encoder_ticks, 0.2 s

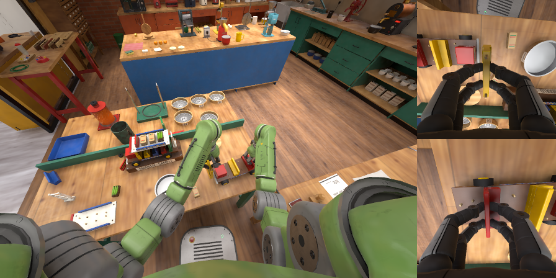R joints 15 -5 40 69 132 132 14, 485 -301 90, -1 2 -100, -23 97 2, 2, tips 19 -8 146, 18 10 146, -18 11 146, -18 -7 146. L joints -34 -7 60 66 105 165 63, 428 -39 205, -1 0 -100, -24 97 0, 5, tips 18 10 145, 18 -11 146, -18 -11 146, -18 10 146. Torso joints 840. Base. Camera 107 -9 838, 60 -6 -80, -9 -100 0
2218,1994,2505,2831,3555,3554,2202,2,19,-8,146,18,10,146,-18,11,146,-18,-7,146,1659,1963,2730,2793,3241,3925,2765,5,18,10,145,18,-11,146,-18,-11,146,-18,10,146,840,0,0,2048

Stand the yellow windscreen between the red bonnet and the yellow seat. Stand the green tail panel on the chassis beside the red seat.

2218,1995,2505,2831,3556,3553,2202,0,19,-8,146,18,10,146,-18,11,146,-18,-7,146,1659,1963,2731,2793,3241,3925,2764,0,18,-17,129,18,30,117,-18,29,117,-18,-29,119,840,0,0,2048
